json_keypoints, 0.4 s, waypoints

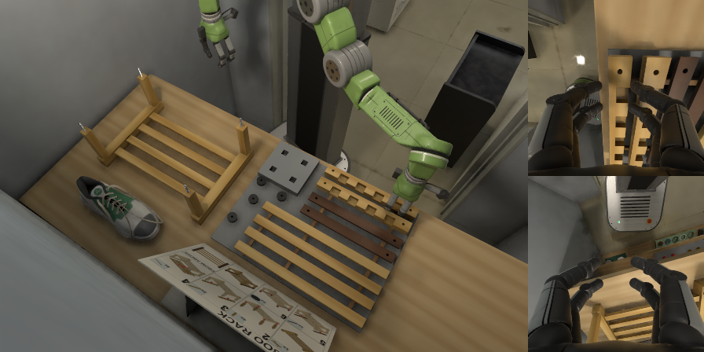R 221 -155 145, 0 0 -100, 0 100 0, 42, tips 18 -29 147, 18 29 147, -18 29 147, -18 -28 147. L 139 558 49, -1 -1 -100, 96 28 -1, 40, tips 18 28 147, 18 -28 147, -18 -28 146, -18 28 146. Base. Camera 696 690 1024, -29 -40 -87, -76 65 -4
{"right": {"points": [220.5, -154.8, 265.3, 220.9, -185.7, 145.3, 220.9, -123.7, 145.3], "thumb": [18.4, -29.1, 147.0], "index": [18.4, 28.8, 146.6], "middle": [-18.4, 28.8, 146.8], "ring": [-18.4, -28.5, 146.7]}, "left": {"points": [139.7, 559.4, 168.7, 167.6, 566.6, 48.4, 110.0, 549.8, 49.0], "thumb": [18.4, 28.2, 146.8], "index": [18.4, -27.9, 146.7], "middle": [-18.4, -28.0, 146.3], "ring": [-18.4, 27.9, 146.3]}, "base": [0.0, 0.0, 0.000]}

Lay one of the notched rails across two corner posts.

{"right": {"points": [221.2, -154.8, 265.1, 221.0, -185.8, 145.2, 221.0, -124.0, 145.1], "index": [18.4, 29.6, 146.6], "middle": [-18.4, 28.6, 146.9], "ring": [-18.4, -28.1, 146.8]}, "left": {"points": [139.9, 558.8, 161.0, 167.3, 566.6, 40.8, 111.1, 550.2, 41.2], "thumb": [18.4, 26.6, 146.8], "index": [18.4, -26.3, 146.7], "middle": [-18.4, -27.8, 146.3], "ring": [-18.4, 26.5, 146.7]}, "base": [0.0, -0.1, 0.000]}
